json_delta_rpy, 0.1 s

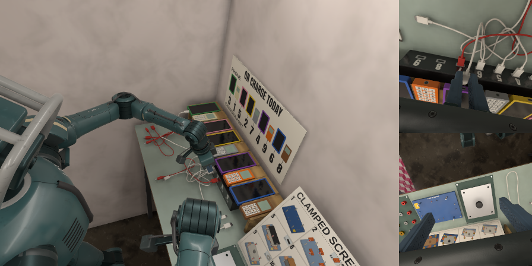R 362 -206 268, 0 0 -100, 0 100 0, 110. L 570 176 104, 34 0 -94, 2 100 0, 11. Base. Camera 257 -405 866, 30 68 -67, 94 -33 9

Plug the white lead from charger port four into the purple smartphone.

{"left": {"position": {"x": 2.1, "y": 0.0, "z": -1.4}, "rotation": {"roll": 0.1, "pitch": -0.1, "yaw": 0.2}, "grip": 0.00}}
